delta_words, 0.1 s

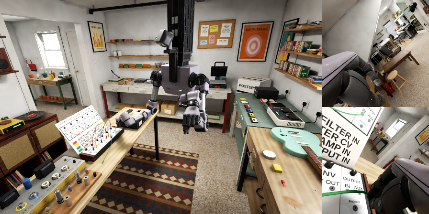R -440 756 1367, -12 95 28, -64 -29 71, 0, tips 11 38 124, 21 54 126, 5 45 63, -12 43 56, -28 40 51. L 120 423 682, -10 88 -47, 32 47 82, 7, tips 15 -31 124, 22 -62 125, 5 -43 74, -11 -40 66, -27 -37 59. Base. Camera 1678, -1 38 92, 100 3 0

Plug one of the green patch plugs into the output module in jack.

R left 7 up 5 away 3 tipnear 13 tipleft 3t505511497i499489495m500500500r500500499l500500500 L right 0 tipaway 0 close 1t500500500i500500500m500499499r500500500l500500500 B500500500
